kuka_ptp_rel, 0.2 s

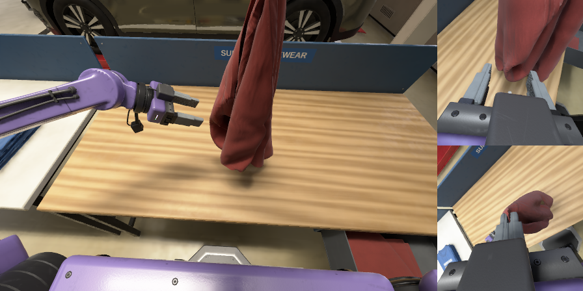R joints 161 14 70 68 -15 -117 117, 463 -57 1445, 56 0 -83, -41 -87 -28, 4. L joints 126 66 61 123 -36 -39 -31, 476 86 1132, 28 -80 -53, -96 -27 -9, 60. Torso joints 764. Base. Head 3 54. Camera 123 4 1470, 58 3 -81, 5 -100 0

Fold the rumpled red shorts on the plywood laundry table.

R: GRIP(1.4)
L: PTP_REL {A1 -3.74, A2 -1.60, A3 0.81, A4 -0.60, A5 1.40, A6 5.61, A7 -2.43}
